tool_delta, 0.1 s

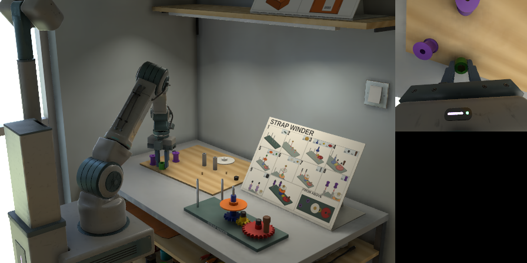R -155 760 1946, 0 100 0, 94 0 -33, 27. Base. Camera 793, 0 30 95, 100 1 0

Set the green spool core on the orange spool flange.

R483521472500500500495 B500500500
